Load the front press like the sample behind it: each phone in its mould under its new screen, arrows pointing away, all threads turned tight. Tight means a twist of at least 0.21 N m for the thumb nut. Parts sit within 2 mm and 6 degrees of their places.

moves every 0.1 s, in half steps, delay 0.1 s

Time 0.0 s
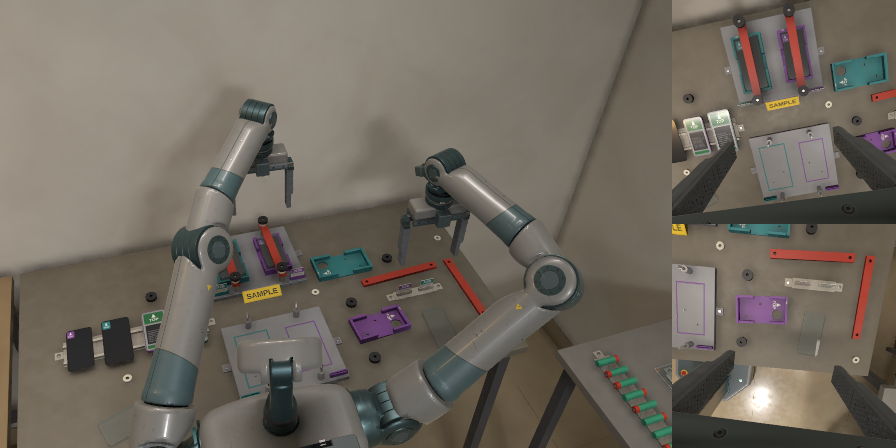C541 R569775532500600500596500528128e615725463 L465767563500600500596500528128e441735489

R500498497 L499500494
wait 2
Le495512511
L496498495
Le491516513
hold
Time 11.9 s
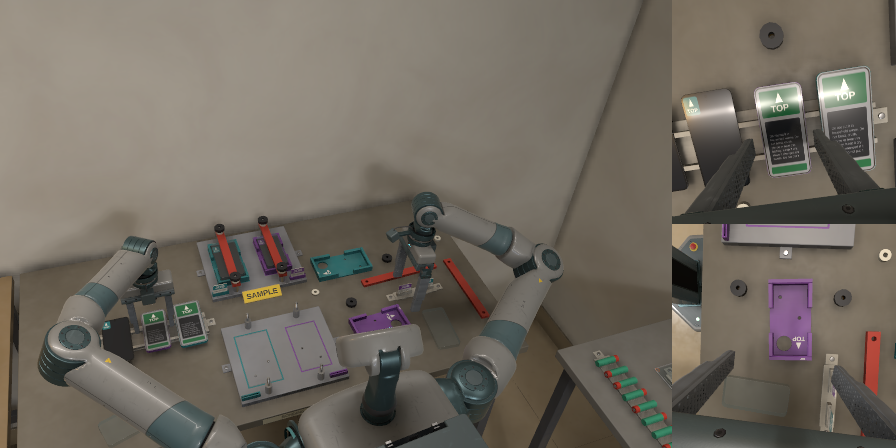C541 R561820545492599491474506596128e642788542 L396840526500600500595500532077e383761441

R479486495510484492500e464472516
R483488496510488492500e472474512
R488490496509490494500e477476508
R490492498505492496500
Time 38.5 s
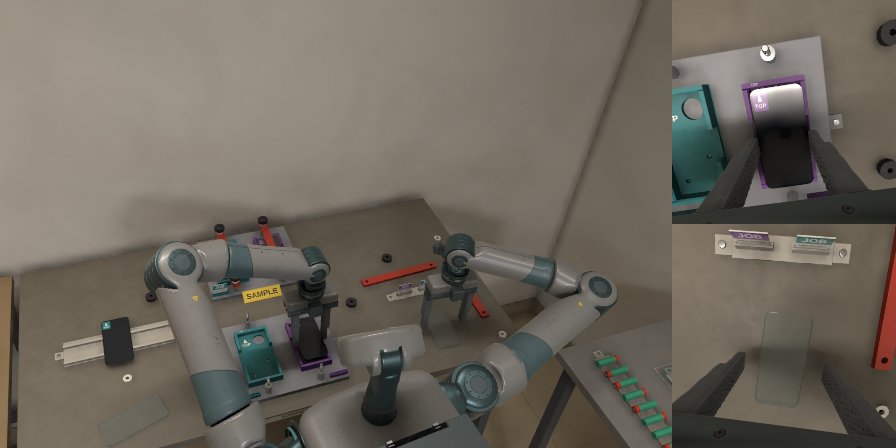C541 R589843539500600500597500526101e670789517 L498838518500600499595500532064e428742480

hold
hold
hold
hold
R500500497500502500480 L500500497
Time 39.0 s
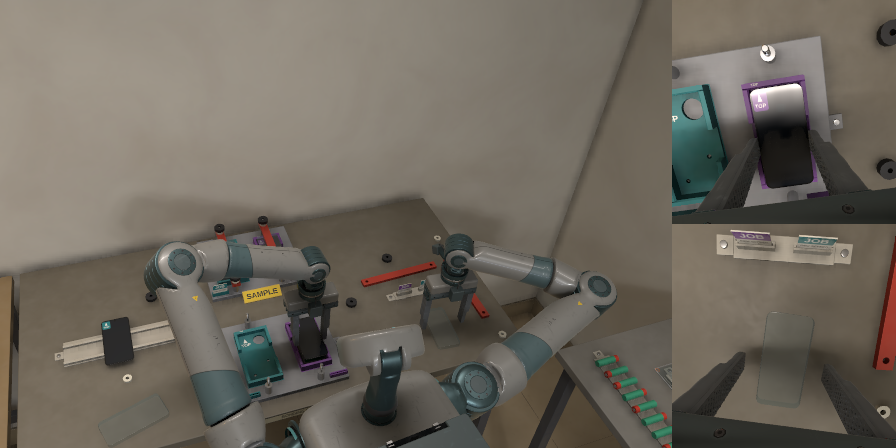C541 R589843539500600500597500526101e670789518 L498838518500600499595500532064e428742480

R500504497 L498504496
R500508497 L498508496502498501500
R498510499 L498510496
R498512499 L500512497
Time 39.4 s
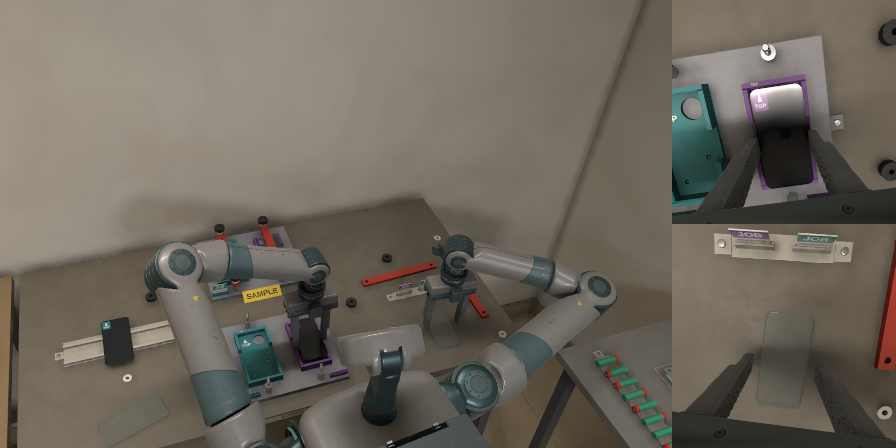C541 R589844539500600500597500525081e670790518 L498839518500600500594500533064e428742480

R498512499 L500512497
R500512497 L500512497
R500512497 L498510499
R500512497 L498508499
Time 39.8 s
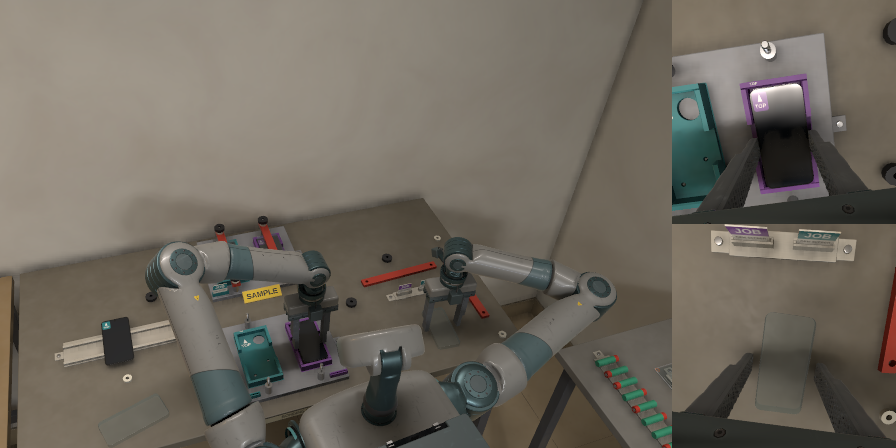C541 R589846539500600500597500525081e670790518 L498841517499600500594501533064e428743481

R500512497
R500510497
R500506497 L500500497
R500502497
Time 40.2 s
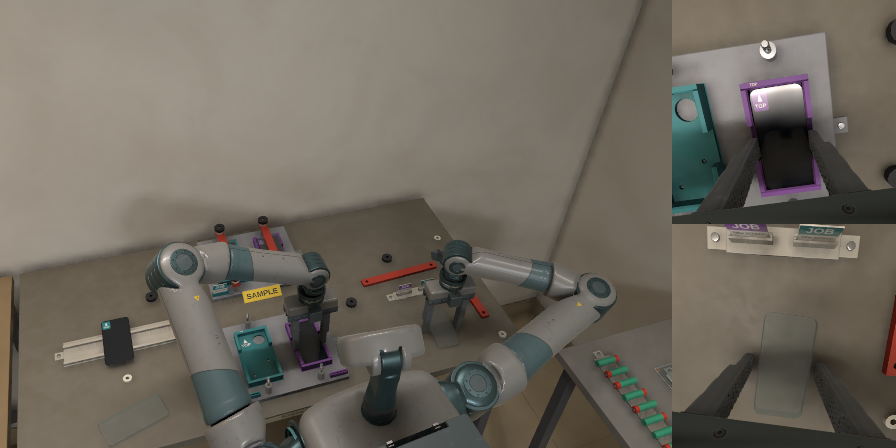C541 R589848539500600500597500525081e670791517 L498843518499600500594501533064e428744481

hold
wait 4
L495500497
hold
hold
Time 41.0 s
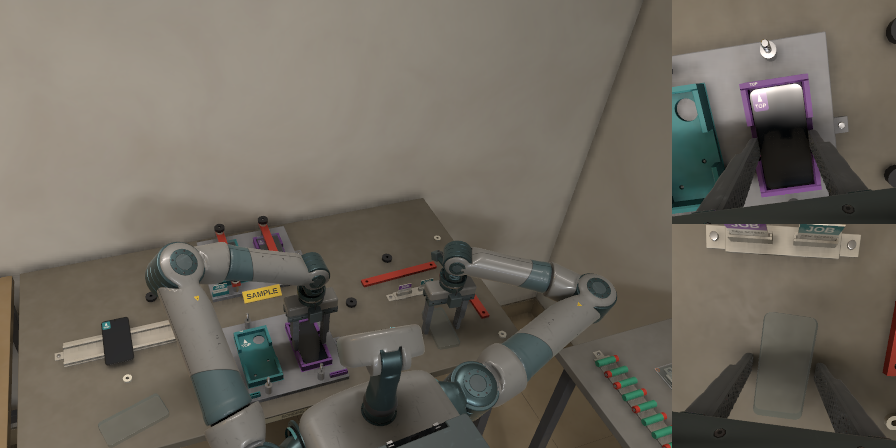C541 R589849539500600500597500525081e670791517 L498843518500600500594500533064e428744481

hold
hold
R498498499501500498460 L500498497500500500520
R498498499501500498460 L500496497
R500498497500500500460 L500494497
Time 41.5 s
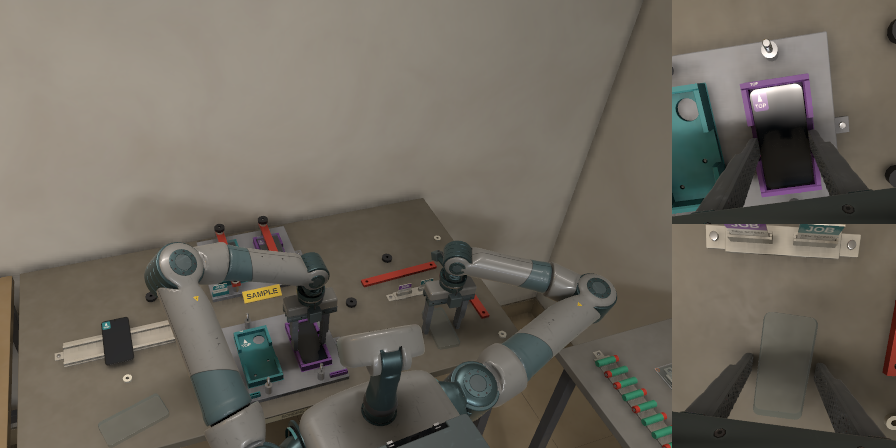C541 R589849539500600500597500525077e670791517 L498843517499600500594501533078e427744481

R500498497500500500490 L498490499
R500498497500500500490 L493478500e495490489
R498496496500500500490 L482464502e487486481
R491486496500498500500 L455454505e467486467
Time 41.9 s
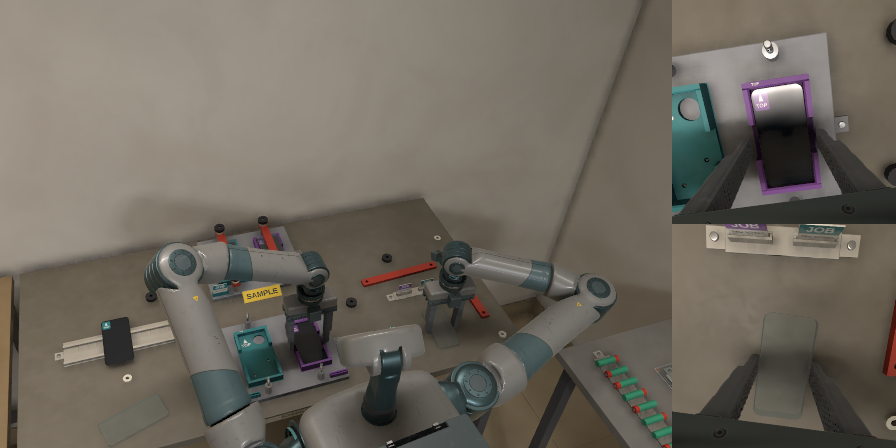C541 R589849539500600500597500525065e670791518 L497841517499600500594501533084e427743481

R477474494 L429450511e447492458
R450466487 L398452516e431500449
R422466482501498498500 L380456521e423510446
R398468475 L371464524e422516445
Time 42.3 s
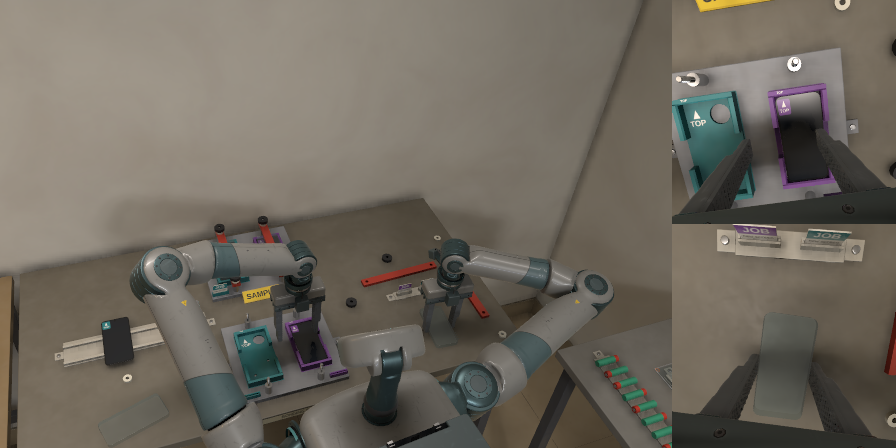C541 R586846539500600500597500525065e668789520 L488834519500600500594500533084e420741474

R384472474500496500500e397444587 L366470523e426520445
R377474470 L365478522e432524447
R373476469499496502500 L365482522e437526451
R371476468 L363486524e443528455
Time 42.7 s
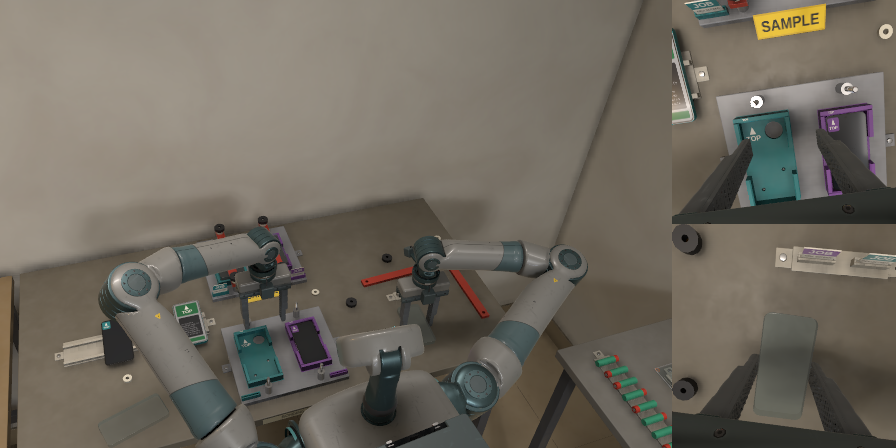C541 R568841535501600500596499527065e652781534 L466829524500600500594500533084e407744464

R371478468 L362492525e447532460
R371480468500498500500 L362498525e452534464
R371480468500496500500 L363504524e457536470
R370482469 L366516523e461538475
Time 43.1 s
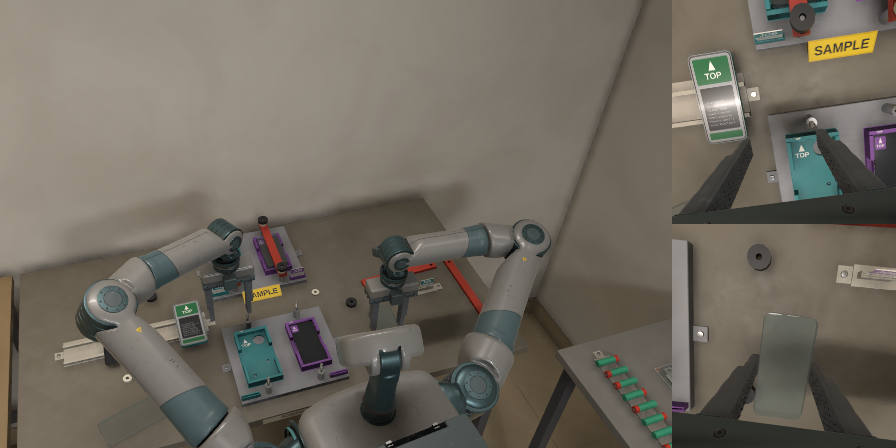C541 R547838530501600500596499528065e629772546 L443827528500600500594500533084e398749457

R371482471500496503500 L372530522e465542483
R370484469 L398546516e471544492
R373486469500496503500 L428556513e478542499
R373488469 L459554506e487534505
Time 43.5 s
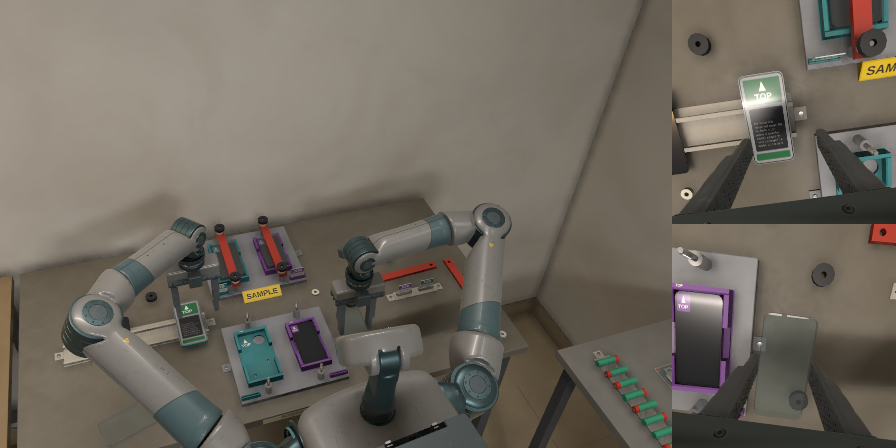C541 R525835525501600500595499530065e605765552 L422831532500600500594500533084e391755453

R375490468 L482542502
R390498472500498500500 L496524499
R413508478500496500500
R446518486
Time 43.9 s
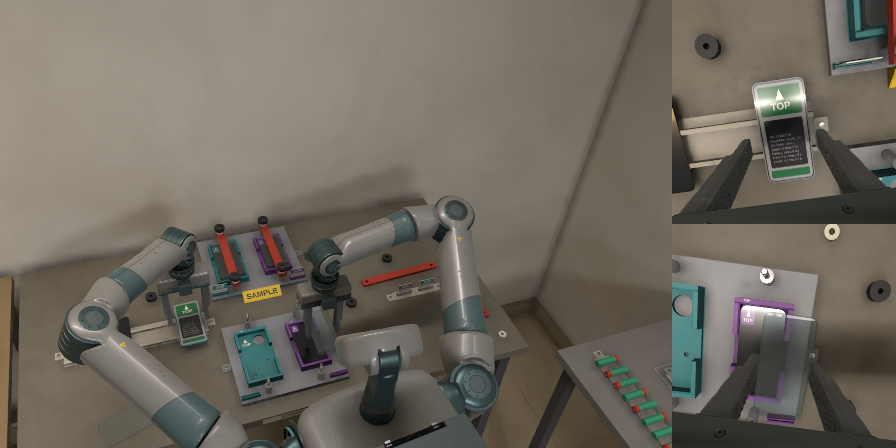C541 R504834520501600500595499532065e582762553 L417839533500600500594500533084e389760453

R475522494500498503500
R492516497
R501508498
hold
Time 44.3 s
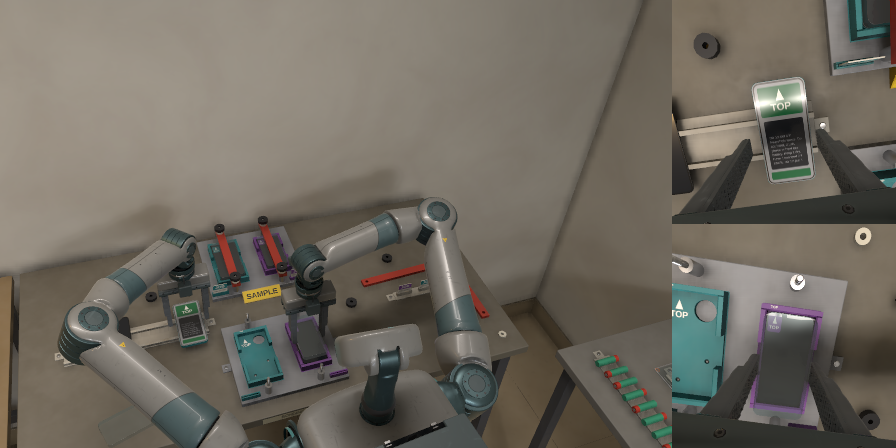C541 R497838519500600500594499533065e574764553 L417840533500600500594500533084e389760453

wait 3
L503498500
R504498501 L504498501
hold
hold
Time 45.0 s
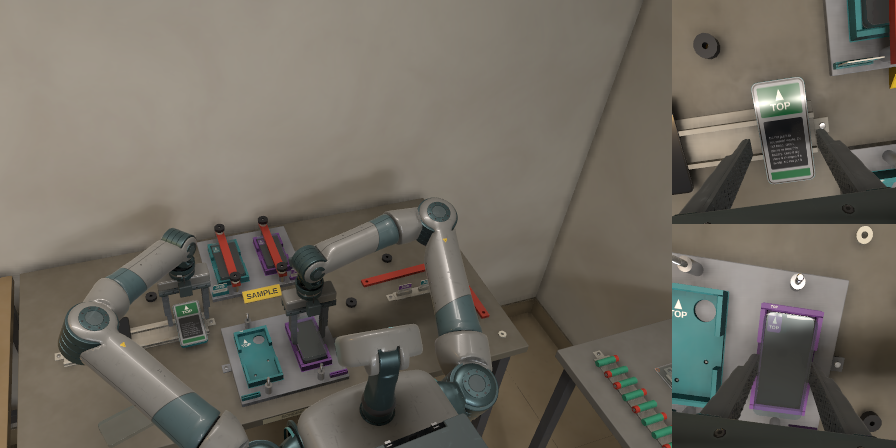C541 R497838519500600500594500533065e574764553 L417840533500600500594500533084e389760453

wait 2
R502500497
R501502498 L502502497
R501506498 L502506497
R501510498 L502510497
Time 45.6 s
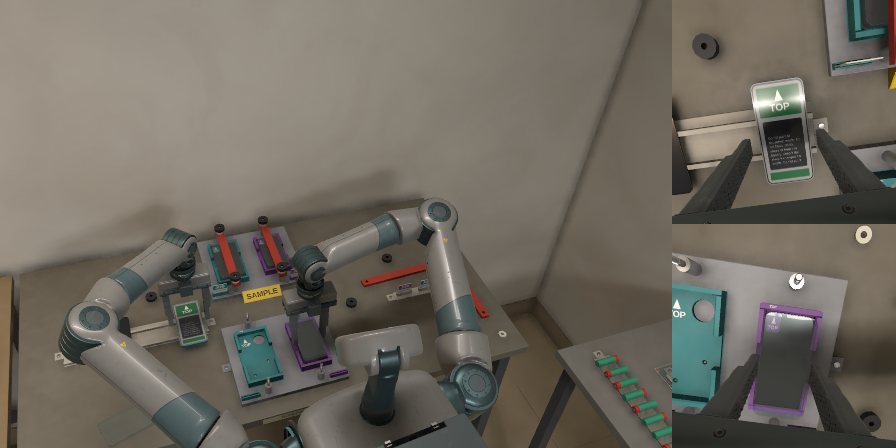C541 R497838519500600500594500533065e575765553 L417840533500600500594500533084e389760453

R501512498 L503512500
R501512498 L503512500
R503512500 L503512500
L501512498
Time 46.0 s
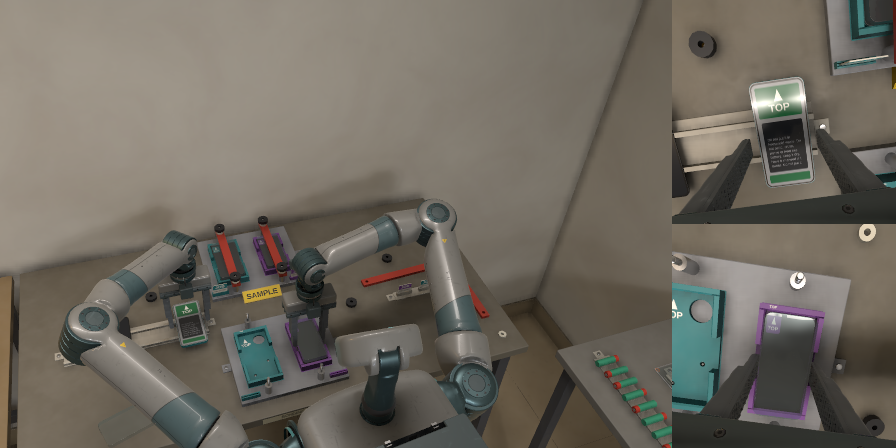C541 R497840519500600500594500533065e574766553 L417842533500600500594500533084e389761454

L501512498
L501512498
L504512498
hold
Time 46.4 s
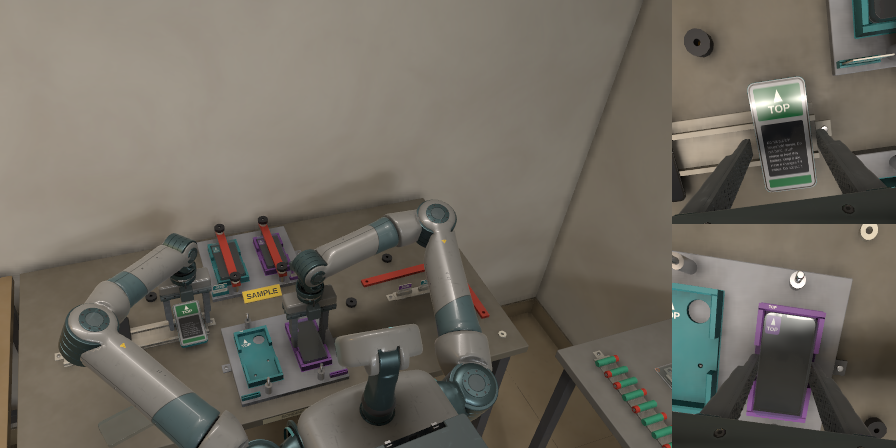C541 R497841519500600500594500533065e574767554 L417845533500600500594500533084e389762454

L501504498
L501500498
hold
hold
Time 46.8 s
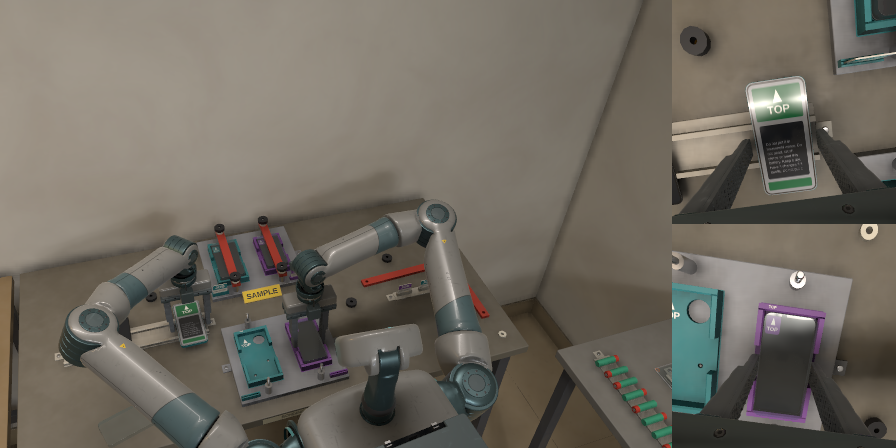C541 R497841519500600500594500533065e574767554 L417846533500600500594500533084e389763454

R501498498500500500512 L503498500500500500479
R501496498
R501494498
R503490500
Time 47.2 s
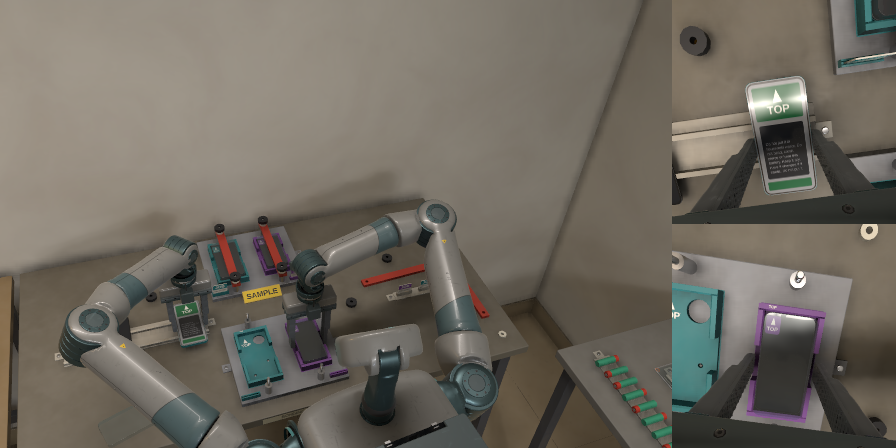C541 R497841519500600500594500533077e574767554 L417846533500600500594500533071e389763454

R505478503500508500500 L501498498
R511464512500518500500 L501494498
R522456538500532500500 L506480495
R537454563500544500500 L516462492
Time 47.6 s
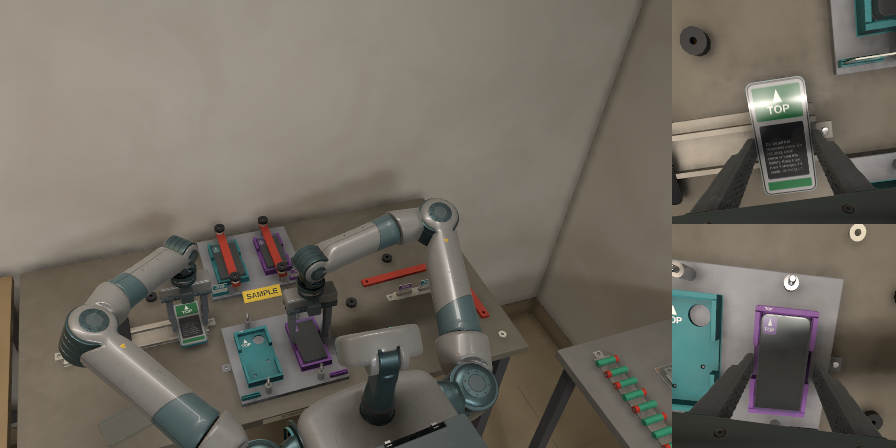C541 R498838520500600500596500527077e575765553 L417846533500600500594500533071e389763454

R554462587500552500500 L537444479e510468492
R565470602500556500500 L561434469e514458490
R575482609500556500500 L584430454e518450488
R579488610500556500500 L600432445e520450489
